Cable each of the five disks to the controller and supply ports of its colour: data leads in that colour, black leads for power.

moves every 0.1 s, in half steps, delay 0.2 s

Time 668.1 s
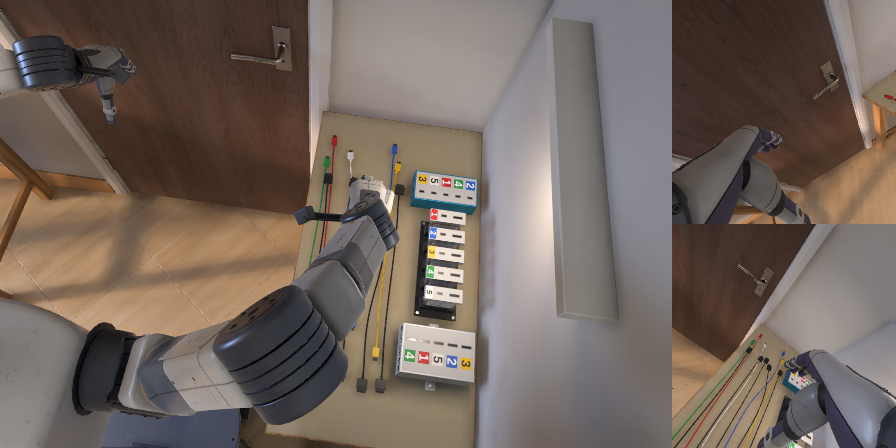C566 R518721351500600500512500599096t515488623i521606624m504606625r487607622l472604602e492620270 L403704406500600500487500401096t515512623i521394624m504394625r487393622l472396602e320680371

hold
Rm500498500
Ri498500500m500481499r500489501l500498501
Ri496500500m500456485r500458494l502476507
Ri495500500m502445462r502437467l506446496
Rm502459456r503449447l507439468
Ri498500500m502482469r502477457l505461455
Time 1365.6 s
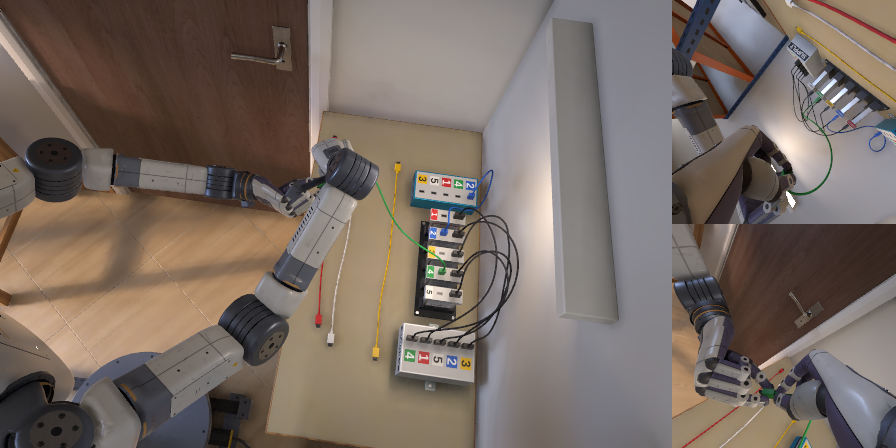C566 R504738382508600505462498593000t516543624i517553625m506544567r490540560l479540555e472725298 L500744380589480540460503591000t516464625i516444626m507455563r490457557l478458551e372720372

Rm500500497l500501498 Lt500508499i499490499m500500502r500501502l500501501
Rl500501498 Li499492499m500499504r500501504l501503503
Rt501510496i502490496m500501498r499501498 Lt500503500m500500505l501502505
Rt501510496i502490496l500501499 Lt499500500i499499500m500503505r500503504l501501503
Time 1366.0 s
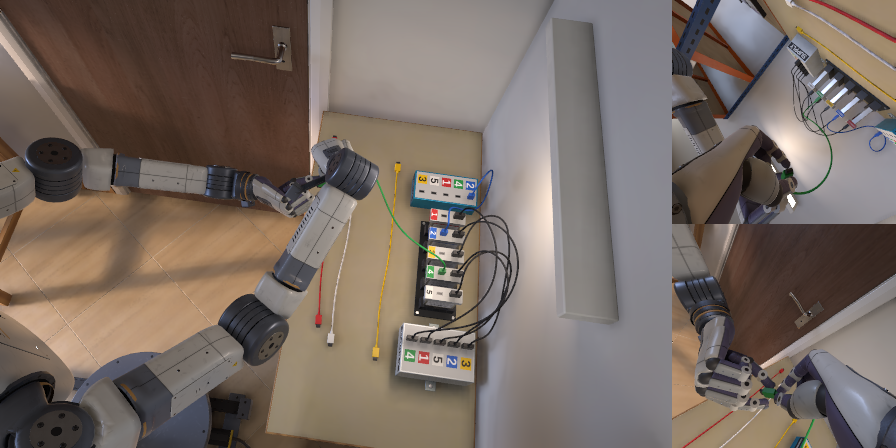C566 R504738382508600505462498593000t515543624i516553625m506544564r490541557l478541552e472725298 L500744380589480540460503591011t516472624i516436625m507455565r490458558l478460552e372720372

Rr500501499 Lm500503505r500502504l500500502
Rt501511496i502489496r500502499 Lm499501505l500500502
Lm499499504r500500502
Rt501512496 Lm500499502r500500502
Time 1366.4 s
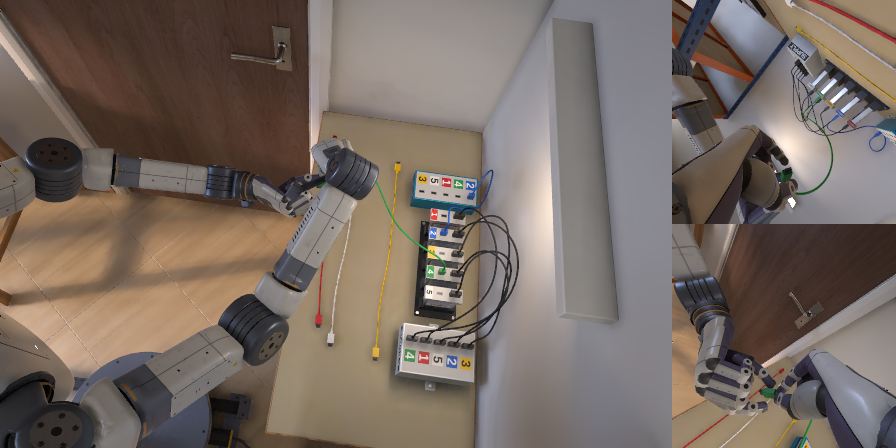C566 R504738382508600505462498593000t516543624i517553625m506545563r490542556l478542551e472725298 L500744380589480540460503591011t515472624i515435625m507458572r490461563l478461556e372720372

Ri501488495 Lm500499501l500500502
Lr500499501
Rt501513495 Lr500499501
Ri502487495 Ll501500501
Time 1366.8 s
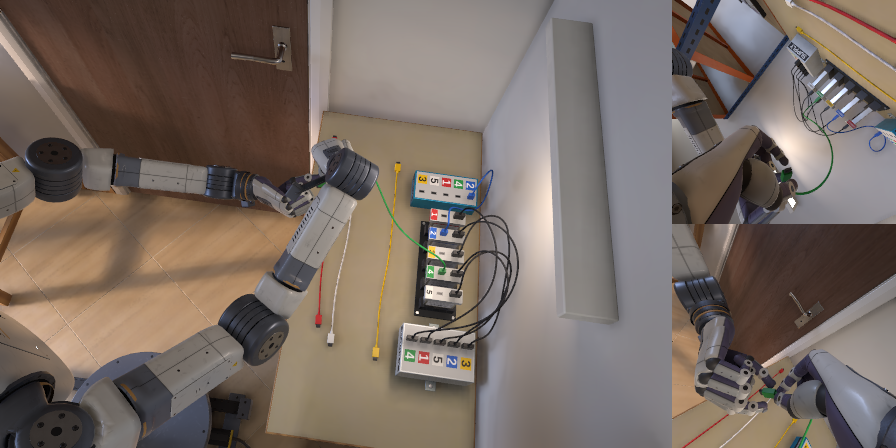C566 R504738382508600505462498593000t515544624i516553625m506545563r490543556l478542551e472725298 L500744380589480540460503591011t515472624i515435625m506456574r490460565l478461558e372720372

hold
R503498501t501514495i502486495
R517490504499502498500i503486494 L495502498
R533486508502504493500t502514494 L487502494
R554496513502506484500t502515494i503485494 L479504491
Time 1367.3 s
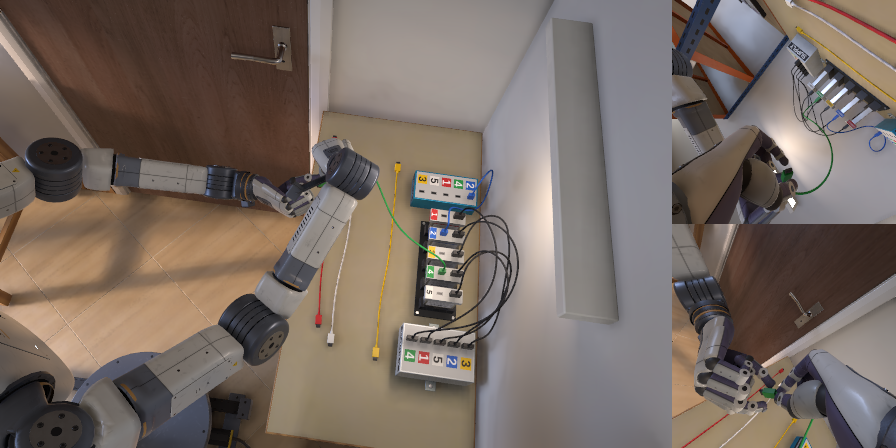C566 R505737382508600505463499593000t515544624i516553626m506545563r490543556l478542551e473724298 L500744380589480540460503591011t515472624i515435625m506456574r490460566l479461559e372720372

R573516517503510475500 L473506487
R588538517507514467500t500516493i501483493 L466508485
R599556517508516460500 L463508482
R606564513509516458500t501517493 L460508481
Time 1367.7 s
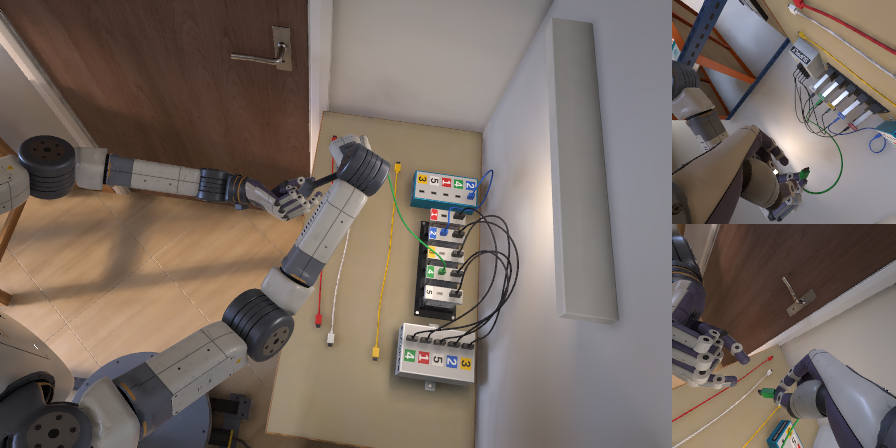C566 R519740385523597506469502595000t516544624i517553625m506545563r490543556l478542551e475720298 L494746378589481540459503591011t515472624i515435625m506456574r490460566l479461559e365723375

R607564510509516458500 L460510481
R607558504510516460500 L461508483
R604554498512516459500 L463508482
R594542493511514463500 L466506485e467510509
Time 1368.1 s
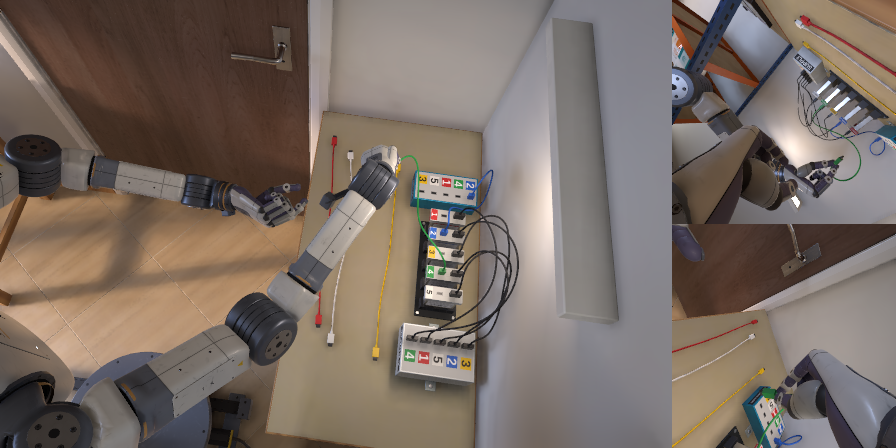C566 R542752387550587507481504598000t515544624i516553625m506545563r490543556l478542551e476720297 L486747374589481540459503591011t515472624i515435625m506456574r490460566l479461559e356727377

R578534491510510470500 L473506487
R559522492508506477500 L481504490
R540514493506504483500 L487504494
R520508496 L492502497
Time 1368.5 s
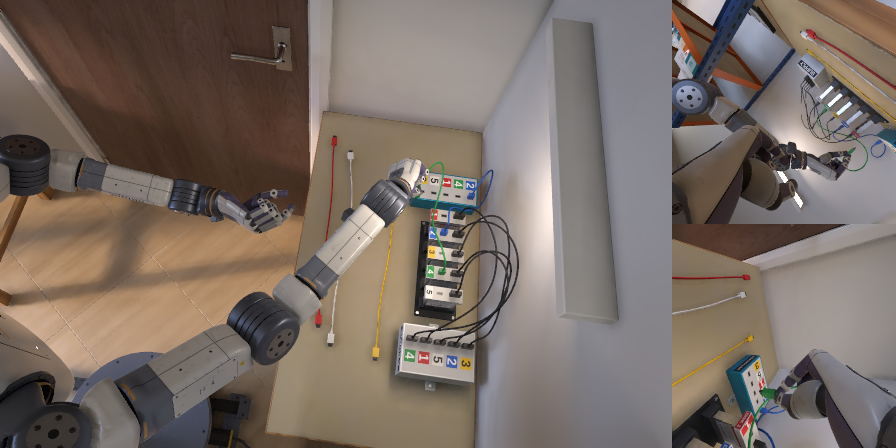C566 R558758385567574507488500599000t515544624i517553625m506545563r490543556l478542551e478718297 L481748371589481540459503591011t515472624i515435625m506456574r490460566l479461559e350729379

hold
hold
hold
hold
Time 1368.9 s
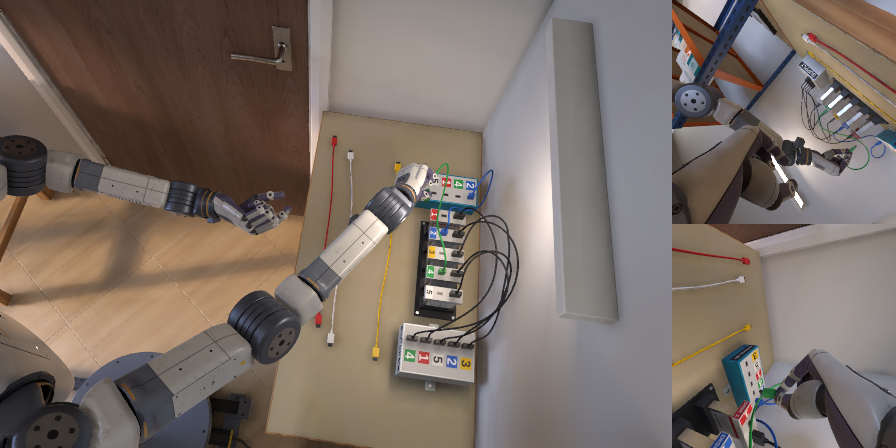C566 R561759385570571508489500599000t515544624i517553625m506545563r490543556l478542551e478717297 L480749371589481540460503591011t515472624i515435625m506456574r490460566l479461559e349729379

R500500500
hold
R503500497500502500500 B500500501
R503500492 B501500503
R506500487 B501499504
R507500484500502500500 B500498505
R509500479 B501498506
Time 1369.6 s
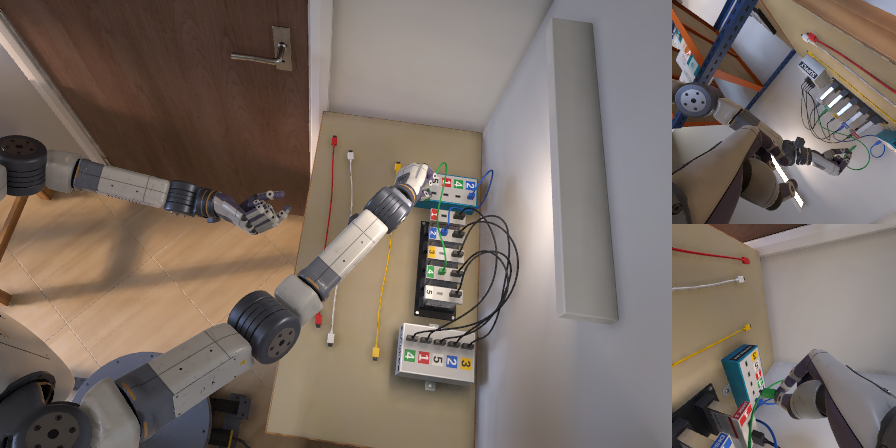C566 R561759385570571508490500599000t515544624i517553625m506545563r490543556l478542551e478718297 L479749372589480541459503591011t515472624i515435625m506456574r490460566l479461559e349729379

R510498477500504500500 B501499508
R511502474500504500500 B501498509
R513500472500506500500 B501498511
R517500466500506500500 B501497512
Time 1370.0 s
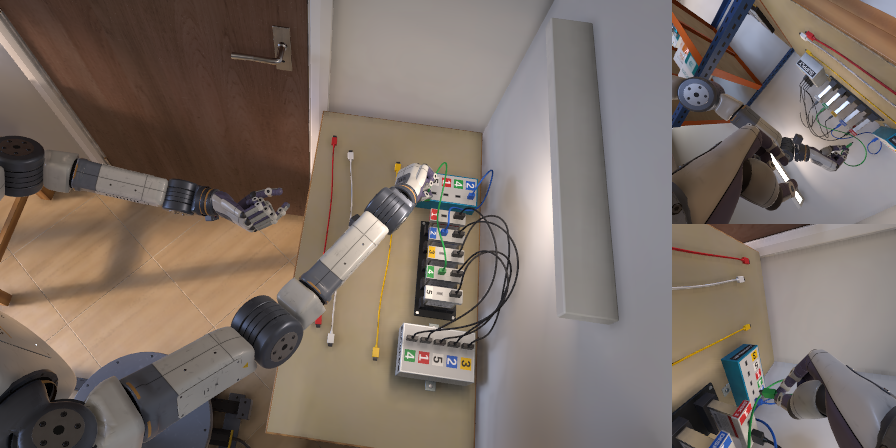C566 R561759385570571507490500599000t515544624i517553625m506545563r490543556l478542551e479722296 L478749374588481542457503590011t515472624i515435625m506456574r490460566l479461559e347729378

R520500462500506500500 B501497513
R518500459500506500500 B502497514
R519500456500506500500 B502497515
R521500453500508500500 B501496516
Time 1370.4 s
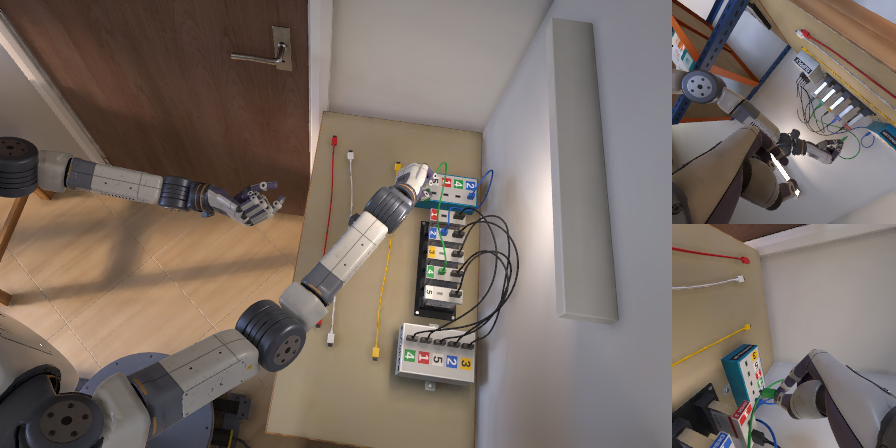C566 R561759385570571507490500599000t515544624i517553625m506545563r490543556l478542551e481725295 L475749378587480546454503589011t515472624i515435625m506456574r490460566l479461559e344729377

R521500449500508500500 B501496518
R524500446500508500500 B502496519
R526500445500508500500 B502496519
R526500445500508500500 B502495520
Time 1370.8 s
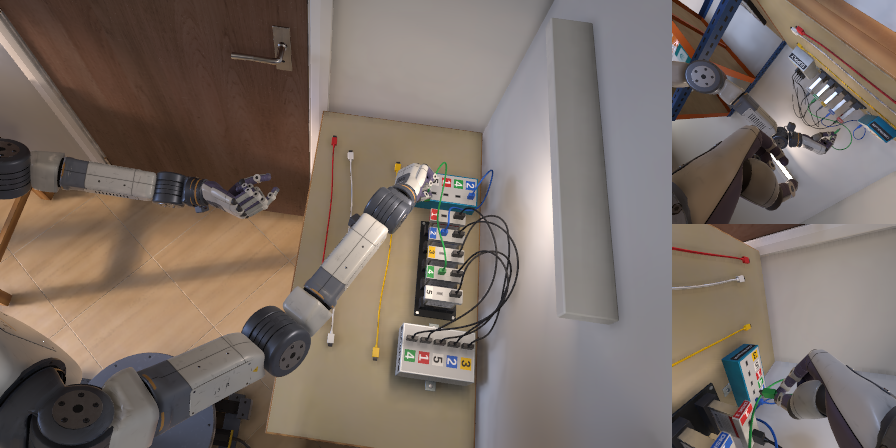C566 R561759385570571508490499599000t515544624i517553625m506545563r490543556l478542551e483730293 L471749383584480550450503586011t515472624i515435625m506456574r490460566l479461559e340729376

R526502440500510500500 B502495521
R527500438500510500500 B502495522
R528500435500510500500 B501495522
R528498435500510500500 B501494523
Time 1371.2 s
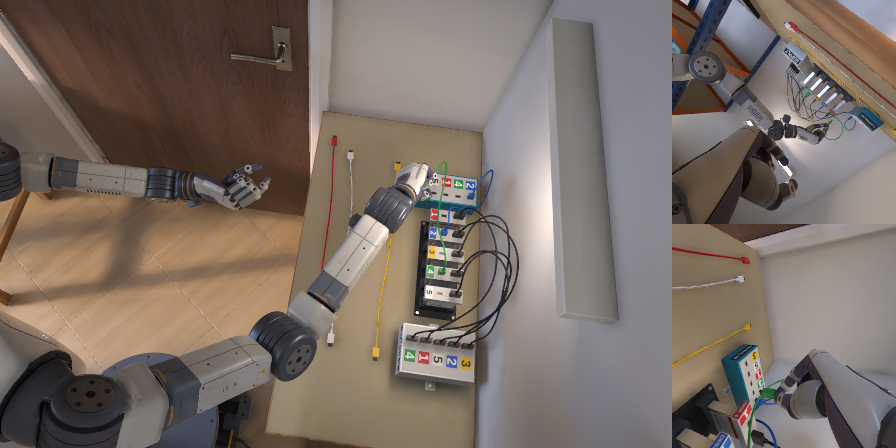C566 R561759385570571507490499600000t515544624i517553625m506545563r490543556l478542551e486733292 L466749390581481555444503583011t515472624i515435625m506456574r490460566l479461559e335729374

R530500433500510500500 B502494524
R532500434500510500500 B502494524
R530502435500510500500 B501494524
R531500430500512500500 B501494525
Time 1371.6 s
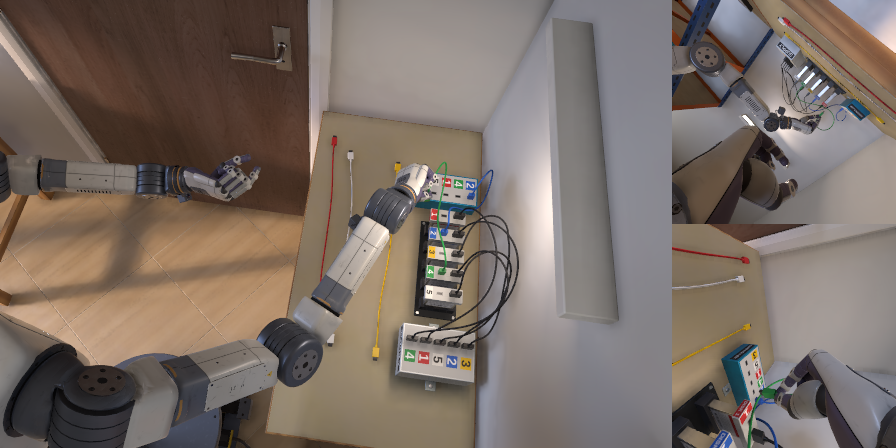C566 R562759385570571508490499599000t515544624i517553625m506545563r490543556l478542551e489736290 L459749396577480561439503579011t515472624i515435625m506456574r490460566l479461559e330729371

R531500430500512500500 B502494525
R531500430500510500500e506512455 B501494525
R531502432500510500500e505512453 B501494525
R531500430500512500500 B501494525
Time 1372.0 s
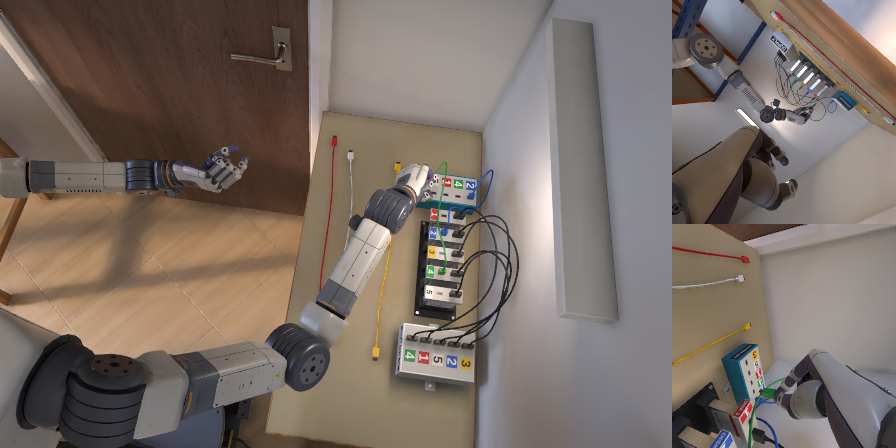C566 R562759385570571508490499600000t515544624i517553625m506545563r490543556l478542551e492738288 L452749402572480566433503574011t515472624i515435625m506456574r490460566l479461559e325729367

R531500432498512501500 B500494525
R531500432498510501500 B501494525
R530500435500510500500 B501494524
R531500436500512500500 B500493524
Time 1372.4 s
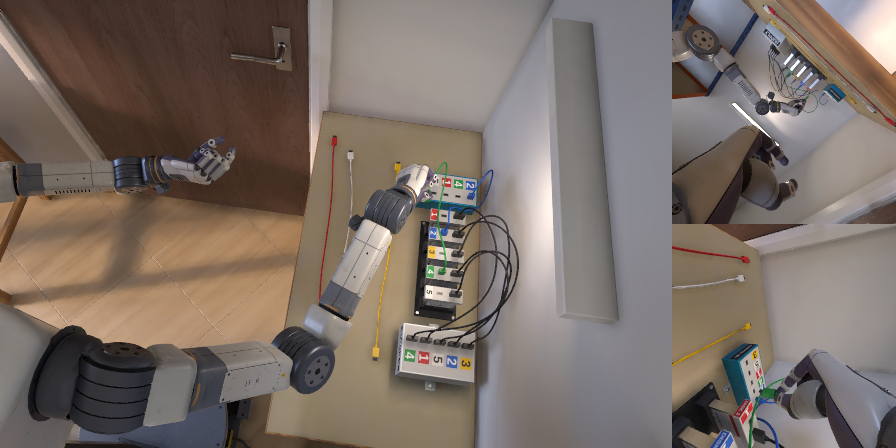C566 R562759384570571507490499600000t515544624i517553625m506545563r490543556l478542551e494740287 L444749407567481572428503569011t515472624i515435625m506456574r490460566l479461559e320729363

R531500436500512500500 B500494524
R531498436500510500500 B500494523
R528500440500510500500 B500494522
R527500442500510500500 B500494522
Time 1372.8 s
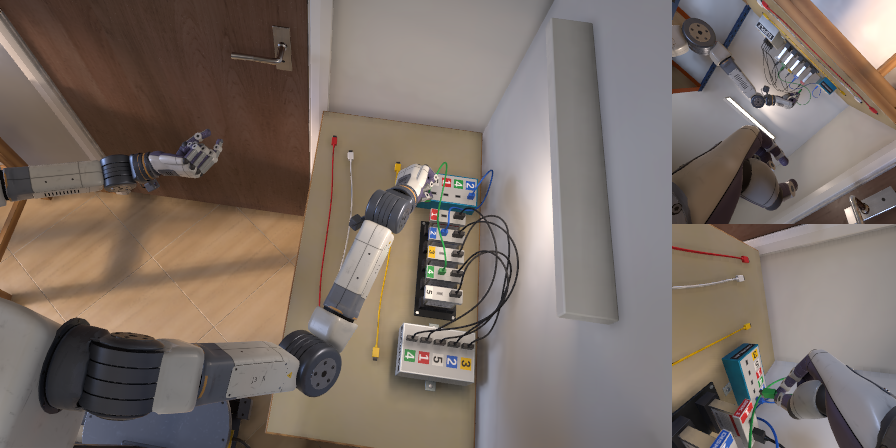C566 R562759384570571507490499600000t515544624i517553625m506545563r490543556l478542551e497740286 L436749411562481576423503563011t515472624i515435625m506456574r490460566l479461559e316729359

R528502444500510500500 B500495522
R526502445500508500500 B500495521
R525500447500508500500 B500495520
R525498449500508500500 B500495519
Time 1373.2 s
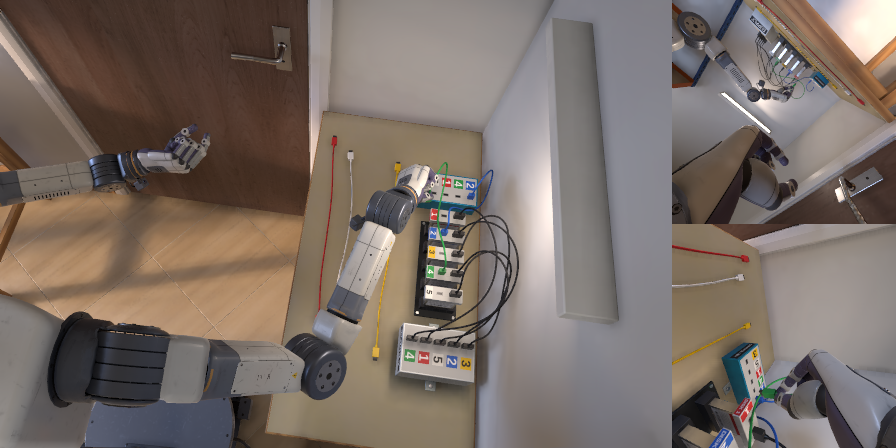C566 R562759384570571507491499600000t515544624i517553625m506545563r490543556l478542551e499741285 L429749414557481580419503558011t515472624i515435625m506456574r490460566l479461559e312729354

R525500454500508500500 B500496518
R522500457499508498500 B499496517
R520500458499508498500 B499496516
R519500460500506500500 B500496514
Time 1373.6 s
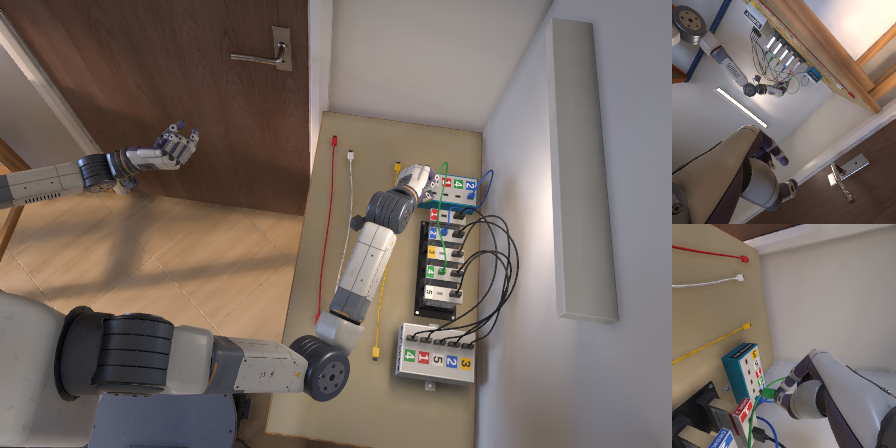C566 R562759384570571508490499600000t515544624i517553625m506545563r490543556l478542551e500741284 L422749417552481583416503554011t515472624i515435625m506456574r490460566l479461559e309729350

R519502465498506501500 B500497513
R516502470498506501500 B499497512
R514498471500506500500 B499498511
R511498474 B500498510
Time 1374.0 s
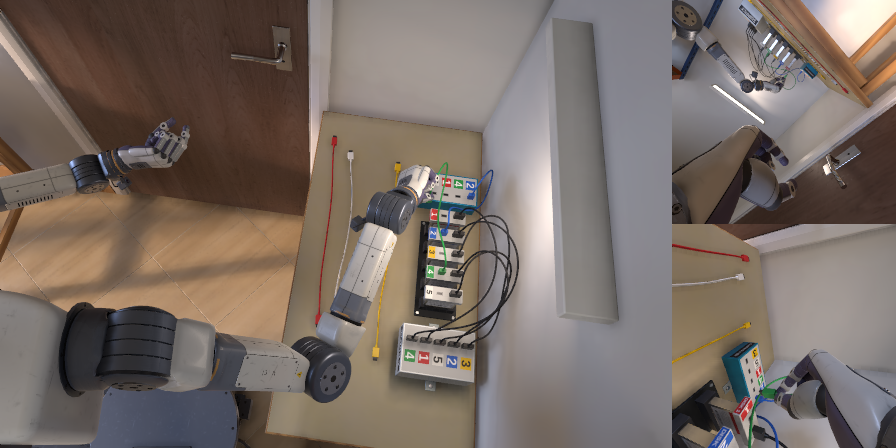C566 R562759384570571507491500600000t515544624i517553625m506545563r490543556l478542551e501741284 L417749418548481585413503550011t515472624i515435625m506456574r490460566l479461559e307729347

R510500477500504500500 B500498509
R511502483 B500498508
R509502486 B500499506
R506500489500502500500 B500500504
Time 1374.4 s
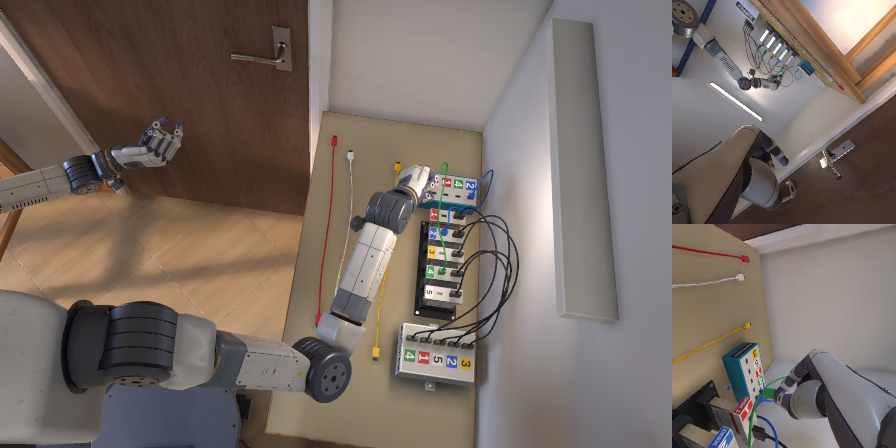C566 R562759384570571507491499600000t515544624i517553625m506545563r490543556l478542551e501741284 L413749419546480587412503547011t515472624i515435625m506456574r490460566l479461559e305729344

R503498490 B500500503
R502498495
hold
hold
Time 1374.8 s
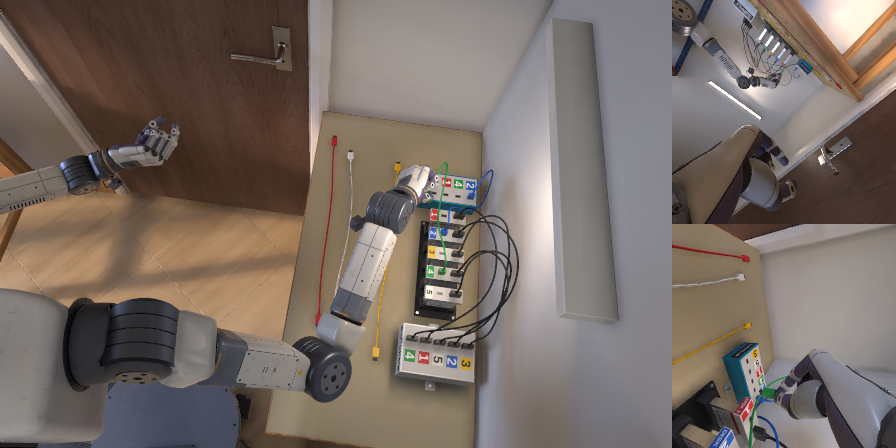C566 R562759384570571507490499600000t515544624i517553625m506545563r490543556l478542551e501741284 L411749419545480587411503546011t515472624i515435625m506456574r490460566l479461559e305729344

hold
hold
R516500509501504502500
R536500520501510504500
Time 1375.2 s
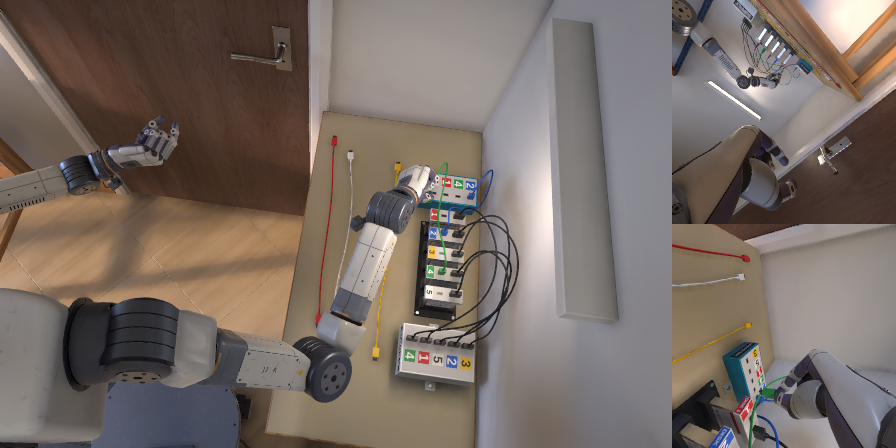C566 R562759384570571507490500600000t515544624i517553625m506545563r490543556l478542551e501741284 L412749419545481587411503546011t515472624i515435625m506456574r490460566l479461559e305729344

R555502532505514507500
R565506539505516507500
R572508543505518507500
R572512543505518507500
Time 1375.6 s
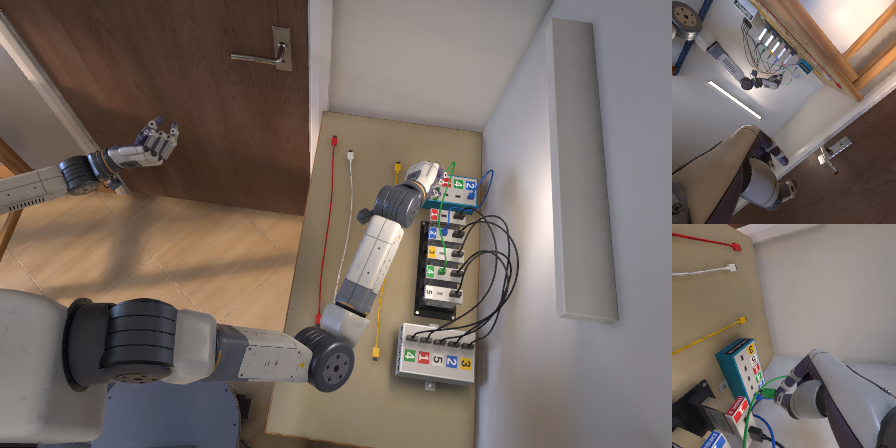C566 R570759388568573504497497600000t515544624i517553625m506545563r490543556l478542551e503738293 L411749419545481587411503546011t515472624i515435625m506456574r490460566l479461559e305729344

R565522541505516507500
R556538534505514507500
R534554521
R514564509
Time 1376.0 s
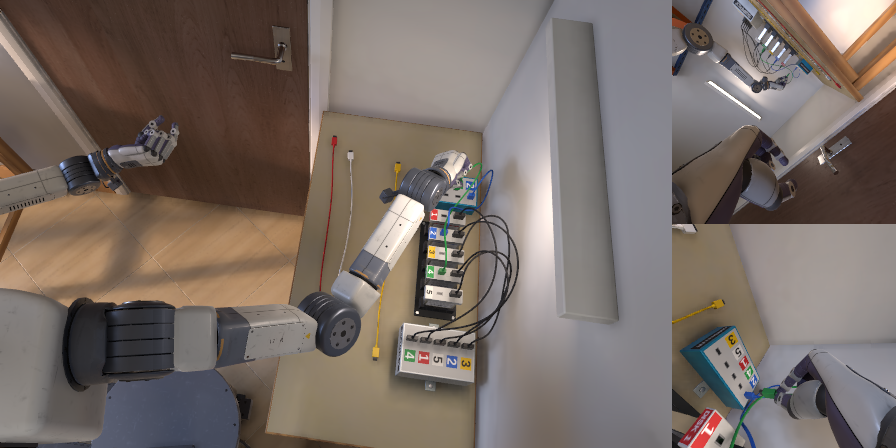C566 R584763396564577498510495599000t515544624i517553625m506545563r490543556l478542551e505731309 L411749419545481587411503546011t515472624i515435625m506456574r490460566l479461559e305729344

R501556504
R500540500
R500520500
hold
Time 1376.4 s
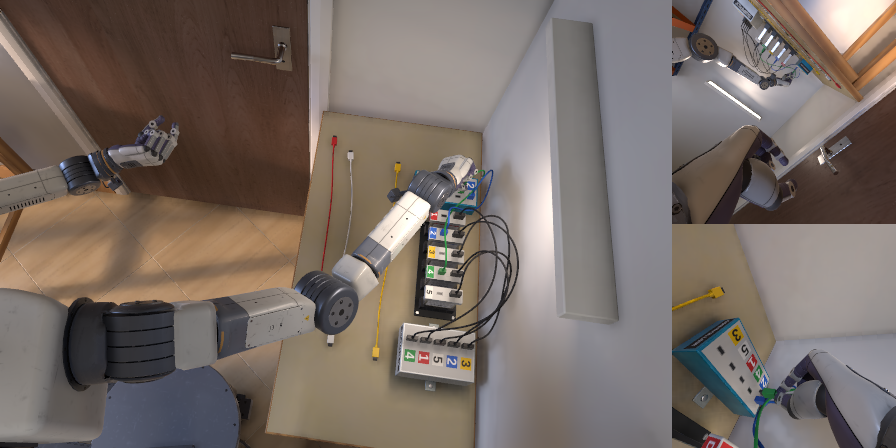C566 R587774398563578497512494599000t515544624i517553625m506545563r490543556l478542551e503731313 L412749419545481587411503546011t515472624i515435625m506456574r490460566l479461559e305729344

hold
hold
hold
R498502501499492498500
R498504501499484498500
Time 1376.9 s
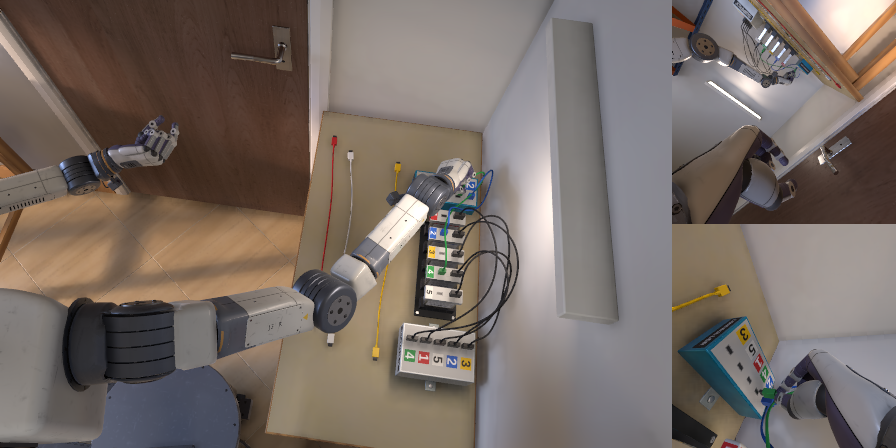C566 R587776398563577497512494599000t515544624i517553625m506545563r490543556l478542551e503732313 L411749419545480587411503546011t515472624i515435625m506456574r490460566l479461559e305729344

R500504500
R502506499
hold
hold
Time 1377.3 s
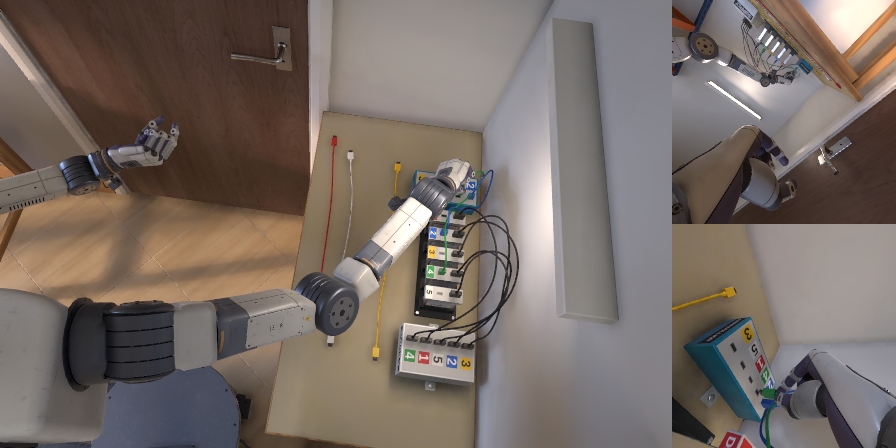C566 R587777398564577501505494600000t515544624i517553625m506545563r490543556l478542551e504731312 L412749419545480587411503546011t515472624i515435625m506456574r490460566l479461559e305729344

hold
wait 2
R498500501501504497500
R498500501501508497500
hold
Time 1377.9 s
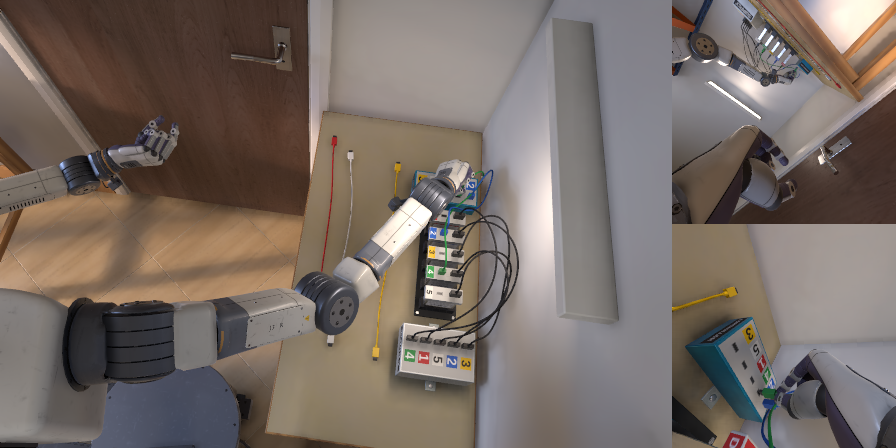C566 R587777398564577501505494600000t515544624i517553625m506545563r490543556l478542551e503731312 L412749419545480587411503546011t515472624i515435625m506456574r490460566l479461559e305729344

hold
hold
hold
hold
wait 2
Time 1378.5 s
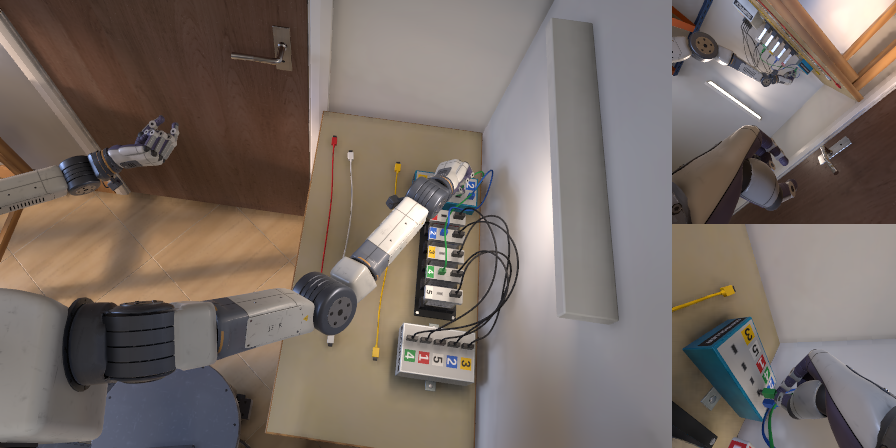C566 R587777398565576499508494599000t515544624i517553625m506545563r490543556l478542551e503732312 L411749419545480587411503546011t515472624i515435625m506456574r490460566l479461559e305729344

R502502499500502500500
hold
R502504499
R500504500
R500504500
R500504500
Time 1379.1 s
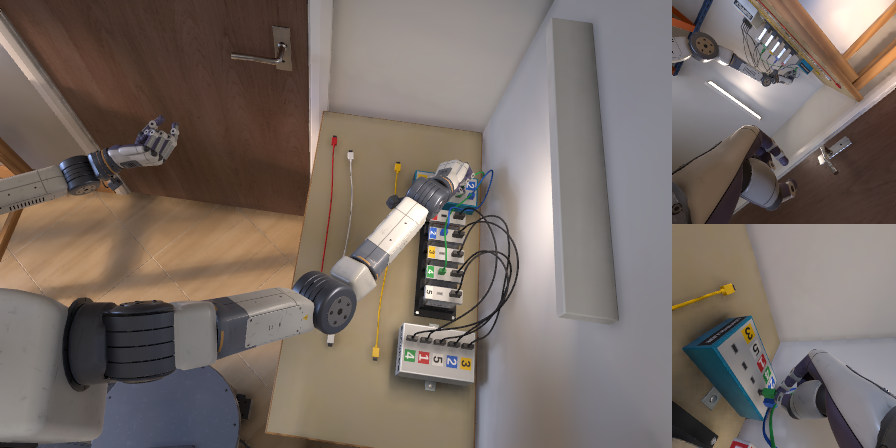C566 R587778398565576499509494599000t515544624i517553625m506545563r490543556l478542551e503732313 L411749419545480587411503546011t515472624i515435625m506456574r490460566l479461559e305729344

R500506500
R500508500
hold
hold
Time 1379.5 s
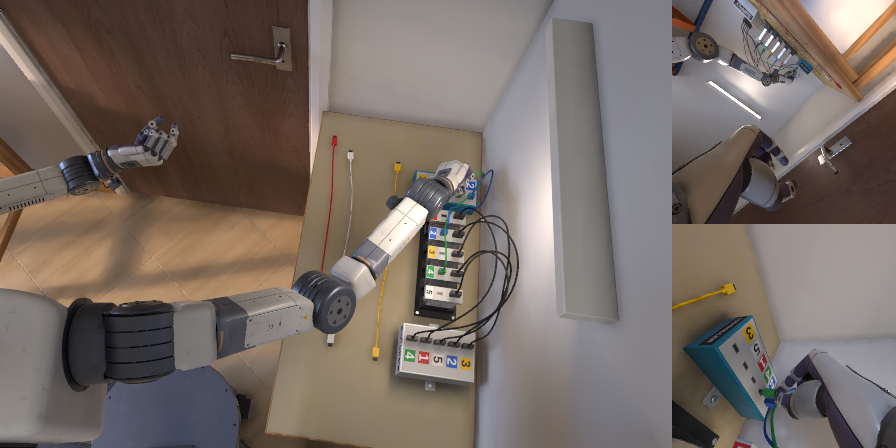C566 R587778398565576499509493599000t515544624i516553625m506545563r490543556l478542551e503732313 L411749419545480587411503546011t515472624i515435625m506456574r490460566l479461559e305729344

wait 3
R499514498
R499520498
R499524496
R499528496
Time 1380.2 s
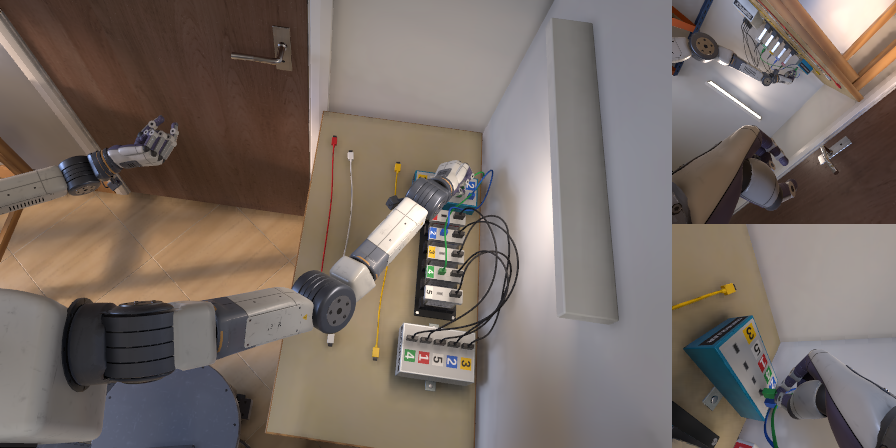C566 R587778398565576499509493599000t515544624i516553625m506545563r490543556l478542551e502732313 L411749419545480587411503546011t515472624i515435625m506456574r490460566l479461559e305729344

R500534496
R500536496
R500536496
hold
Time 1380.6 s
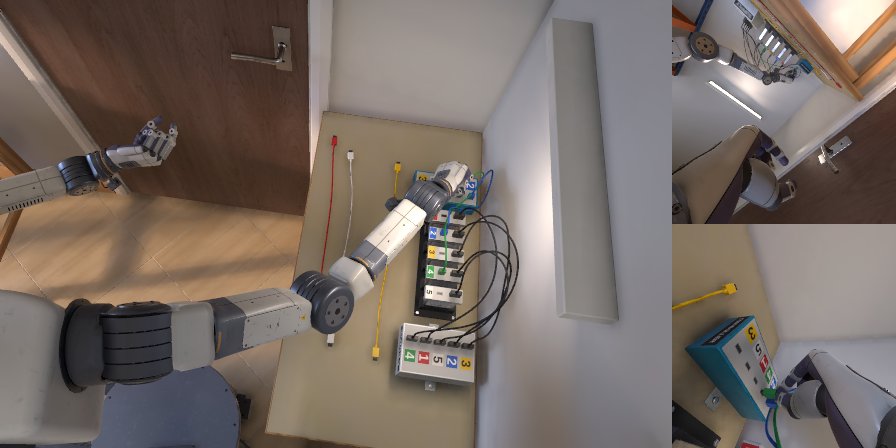C566 R587779398566575500509492599000t514544624i516553626m506545563r490543556l478542551e502732313 L411748419545480587411503546011t515472624i515435625m506456574r490460566l479461559e305729344

hold
R501526497
hold
hold
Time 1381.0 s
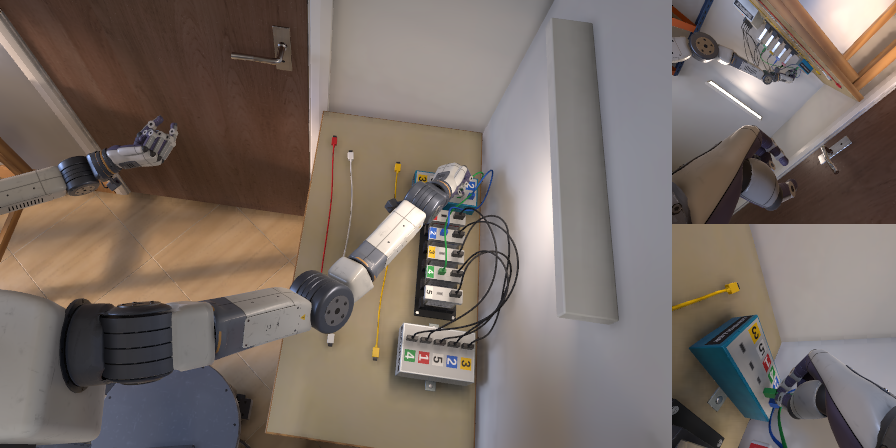C566 R587780398566575500509492599000t514544624i516553626m506545563r490543556l478542551e502732313 L411749419545480587411503546011t515472624i515435625m506456574r490460566l479461559e305729344

R499510498498500501500
R500496500500500500500
hold
R500500500t502516494
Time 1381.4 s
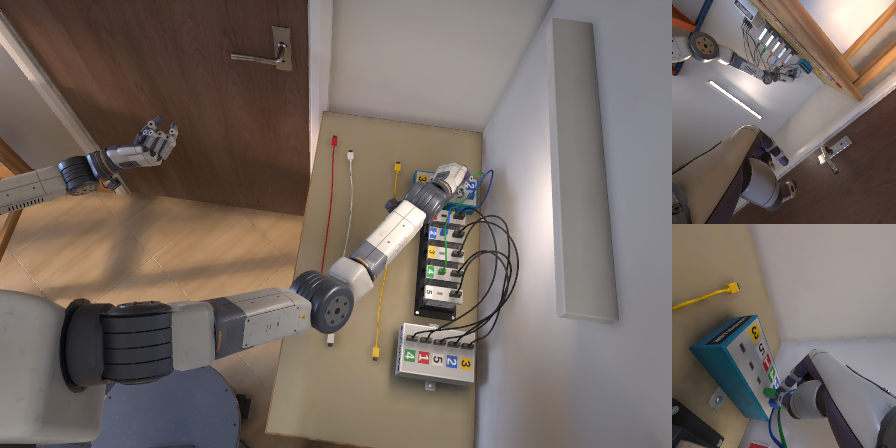C566 R587780397566575500509492599000t514544624i516553626m506545563r490543556l478542551e502733312 L411749419545480587411503546011t515472624i515435625m506456574r490460566l479461559e305729344

Rt502509496i502490495m500500502r500499502l500499501
Rt501495499i500502499m500499504r500498506l501499502
Rt501486500i499510500m500499509r500497507l501498507
Rt500484501i498512501m500499505r500498507l500498505
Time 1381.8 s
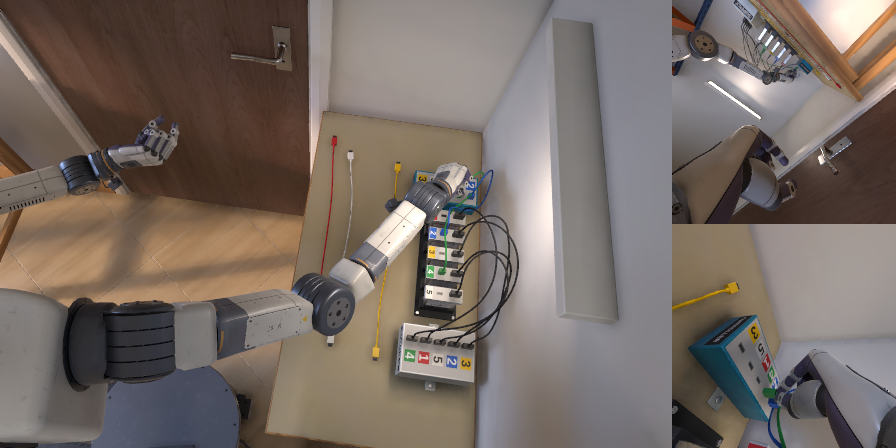C566 R587780397566575500509492599000t515544624i517554625m506545564r490542557l478541551e502733312 L411749419545480587411503546011t515472624i515435625m506456574r490460566l479461559e305729344

Rt500488501i498512501m500500503l500499503
Rt500495500i499505500m500500502l500500502
Rt500499500i500501500r500500502
R497500499i500498500m500500502
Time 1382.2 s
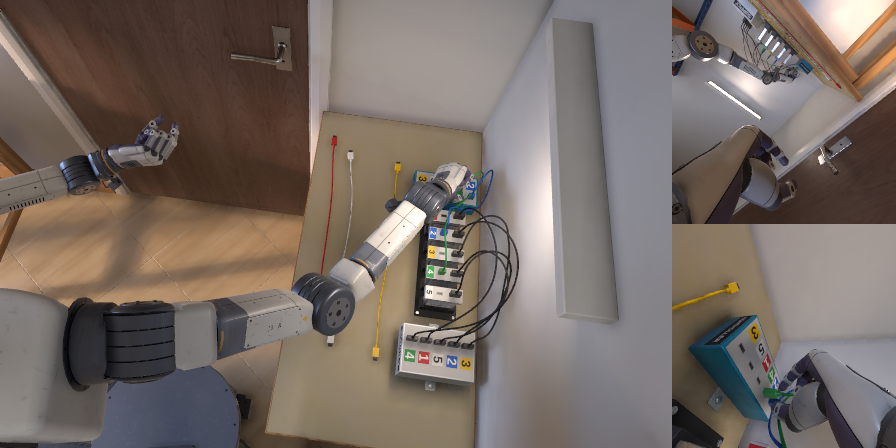C566 R587780398566575500509492599011t515529624i515566626m506544570r490540564l478539557e502733312 L411749419545480587411503546011t515472624i515435625m506456574r490460566l479461559e305729344

R481494501m500500502l500500501
R459486505
R434474506
R414466505l501500501e469548465
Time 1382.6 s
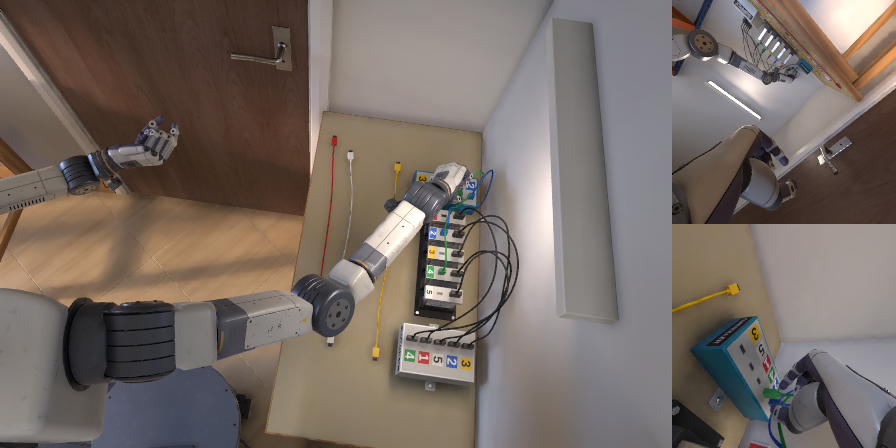C566 R585779398566575500509492599011t515528624i515565626m506544573r490540566l478539559e501736310 L412749419545481587411503546011t515472624i515435625m506456574r490460566l479461559e305729344

R395454500e461552466
R382446499499502503500
R374446502495510510500
R374456508493520520500
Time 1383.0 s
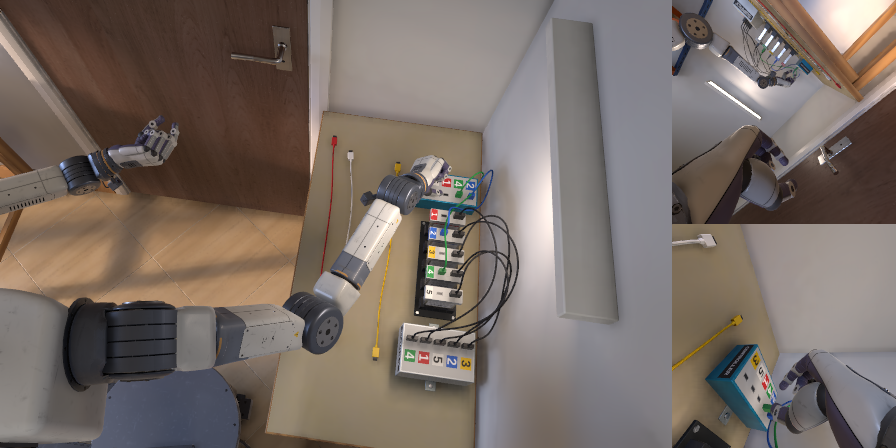C566 R566771399566575500509492599011t515528624i515565626m506544574r490540566l479539560e494745303 L412749419545480587411503546011t515472624i515435625m506456574r490460566l479461559e305729344

R375464516492528529500
R377474520491532531500
R376480524493534533500
R375484525497534531500
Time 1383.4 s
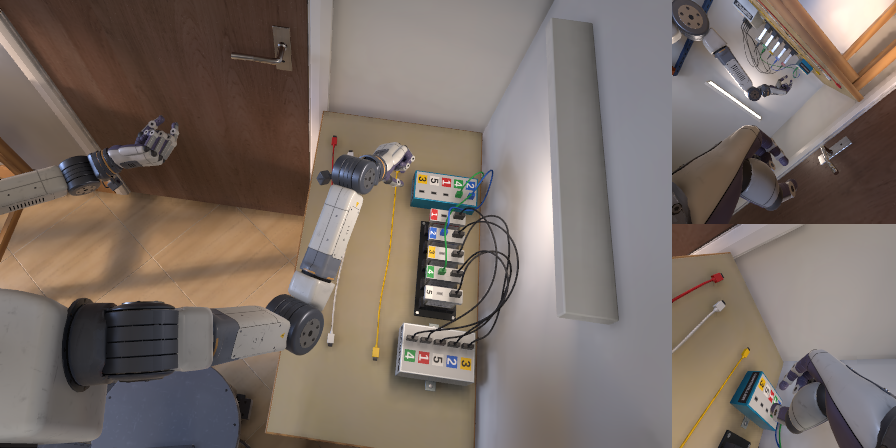C566 R541763400554584489524498597011t515528624i515565626m506544574r490540566l479539560e484750311 L411749419545480587411503546011t515472624i515435625m506456574r490460566l479461559e305729344

R372490524505534528500
R369498523512532521500
R369504523520530514500
R371508522526528507500
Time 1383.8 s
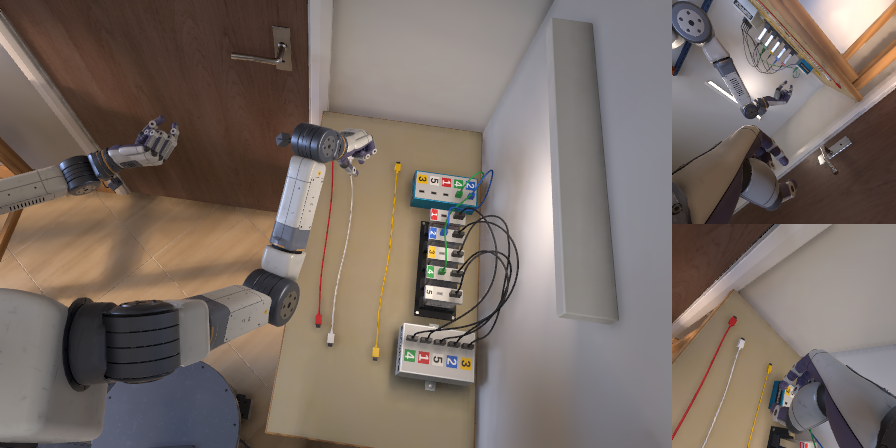C566 R515761404532593480546504589011t515528624i515565626m506544574r490540566l479539560e470752322 L412749419545480587411503546011t515472624i515435625m506456574r490460566l479461559e305729344

R373512521530526501500e430528486
R372514520532526498500e457524478
R385514519533524496500e489514478
R403514516529520497500e494508485
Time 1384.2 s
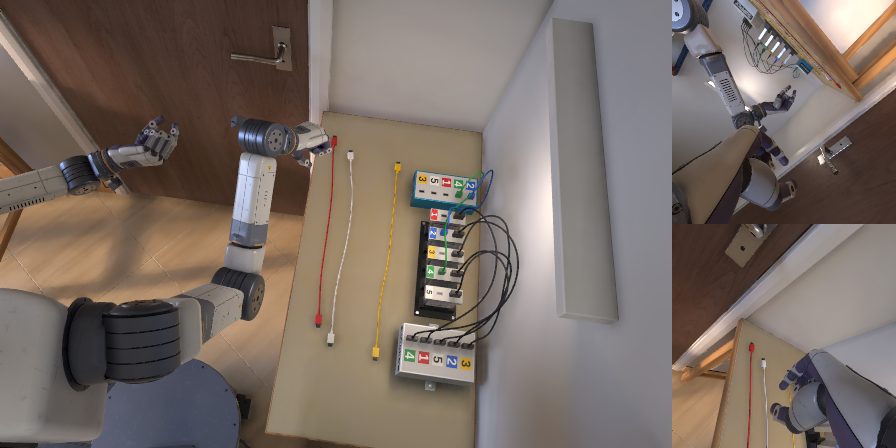C566 R489763410526596493562489578011t515528624i515565626m506544574r490540566l479539560e456758321 L411749419545480587411503546011t515472624i515435625m506456574r490460566l479461559e305729344

R425514512525516497500e496504491
R445512508516510498500e499502496
R470506505510506498500e504500499
R490502502
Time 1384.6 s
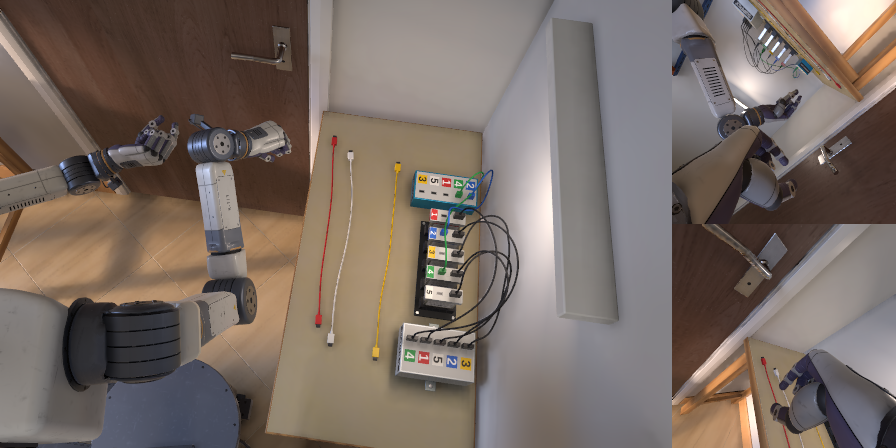C566 R470765413529595508571473565011t515528624i515565626m506544574r490540566l479539560e455759318 L411749419545480587411503546011t515472624i515435625m506456574r490460566l479461559e305729344

hold
hold
hold
hold
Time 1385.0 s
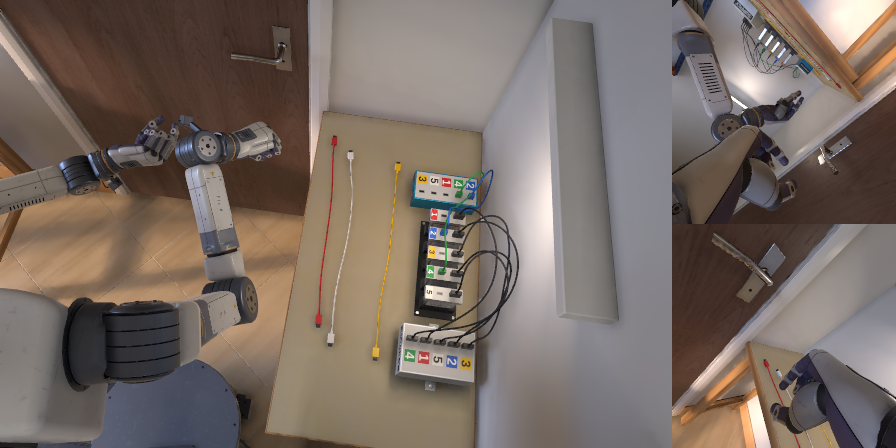C566 R468766414529595510572471563011t515528624i515565626m506544574r490540566l479539560e455759318 L412749419545480587411503546011t515472624i515435625m506456574r490460566l479461559e305729344

B500501497
B500502487
B501505474
B502508460
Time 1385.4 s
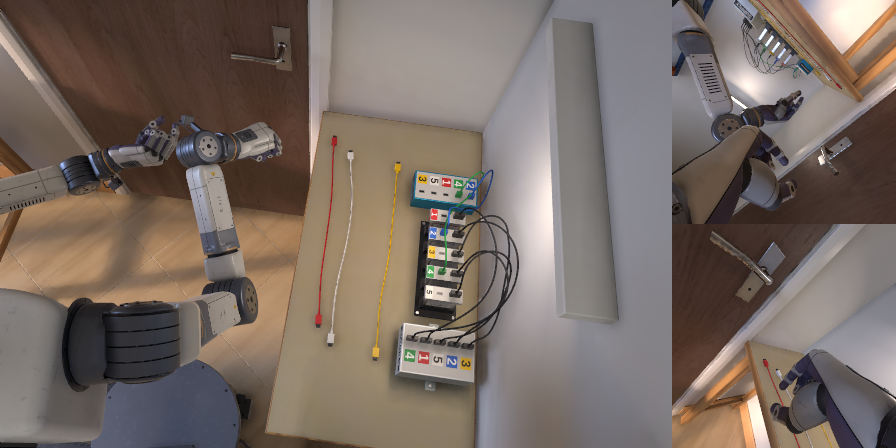C566 R470766413529595510573471562011t515528624i515565626m506544574r490540566l479539560e456759317 L413749419546480587412503547011t515472624i515435625m506456574r490460566l479461559e306729345

B502511448
B501512439
B501514431
B501515427
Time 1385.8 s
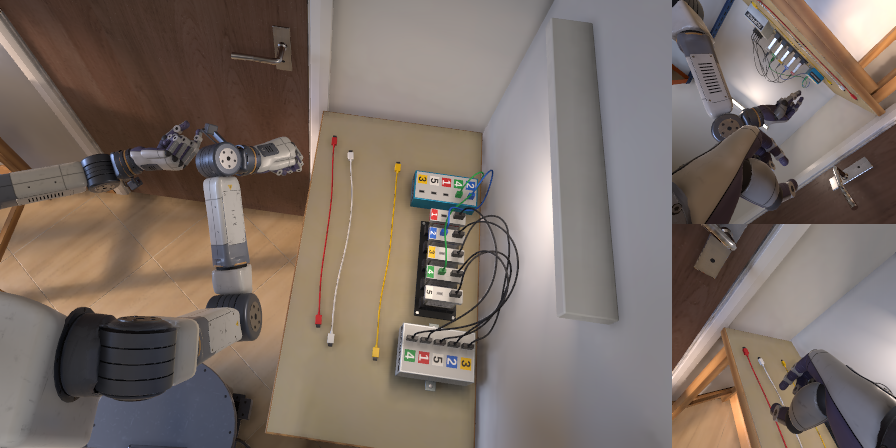C566 R487766399530595505581471551011t515528624i515565626m506544574r490540566l479539560e459759307 L432749414558480579420503560011t515472624i515435625m506456574r490460566l479461559e314729356

B500515425
B499515426
B498514430
B498512437
